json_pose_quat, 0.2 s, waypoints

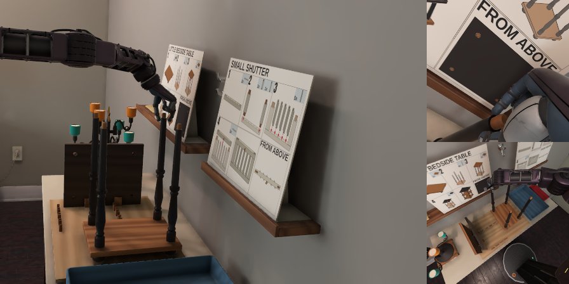R 674 5 415, 0 -1 -100, 99 -14 0, 14, tips 12 21 105, 13 57 105, 6 37 53, -9 35 48, -18 35 43. Base. Camera 271 -1474 707, 36 91 -23, 93 -35 9
{"arm": {"position": [0.674, 0.005, 0.415], "rotation": [0.004, 0.756, 0.655, -0.003], "gripper": 0.014, "thumb": [0.012, 0.021, 0.105], "index": [0.013, 0.057, 0.105], "middle": [0.006, 0.037, 0.053], "ring": [-0.009, 0.035, 0.048], "little": [-0.018, 0.035, 0.043]}, "base": [0.000, 0.000, 0.000]}

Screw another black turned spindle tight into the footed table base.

{"arm": {"position": [0.673, 0.005, 0.416], "rotation": [0.000, 0.603, 0.798, 0.001], "gripper": 0.016, "thumb": [0.013, 0.019, 0.105], "index": [0.013, 0.059, 0.105], "middle": [0.006, 0.038, 0.058], "ring": [-0.009, 0.034, 0.054], "little": [-0.017, 0.033, 0.046]}}
